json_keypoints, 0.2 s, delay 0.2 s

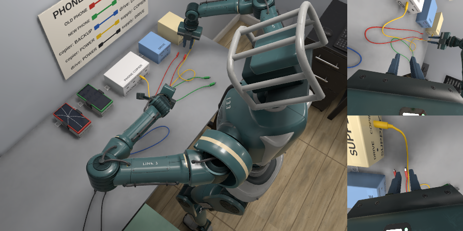R 529 -352 69, 2 0 -100, -94 -34 -2, 22. L 387 9 160, 33 -66 -67, 1 -71 71, 28. Base. Camera -4 568 1122, 27 -44 -85, -80 -60 5
{"right": {"points": [526.3, -351.3, 188.8, 548.3, -344.6, 69.1, 509.0, -358.8, 68.4]}, "left": {"points": [347.5, 88.9, 240.4, 387.4, -7.7, 176.7, 386.7, 26.1, 142.9]}, "base": [0.0, 0.0, 0.000]}

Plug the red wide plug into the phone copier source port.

{"right": {"points": [525.5, -347.1, 182.8, 547.3, -340.5, 63.2, 507.1, -352.0, 62.5]}, "left": {"points": [347.3, 88.9, 240.5, 387.1, -7.7, 176.8, 386.5, 26.2, 143.0]}}
